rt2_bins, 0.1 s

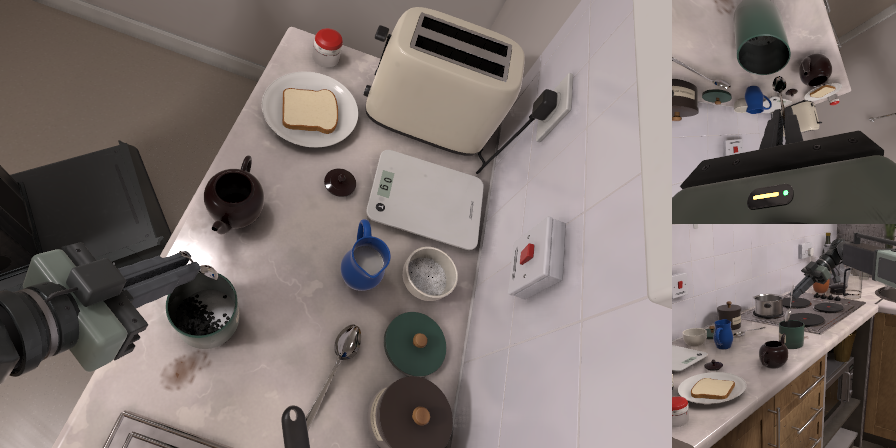R 288 -666 203, 77 24 -59, -29 96 1, 7. Camera 293 -872 703, 34 33 -88, 87 -46 17

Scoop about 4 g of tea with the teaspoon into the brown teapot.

0 127 126 127 128 128 128 254
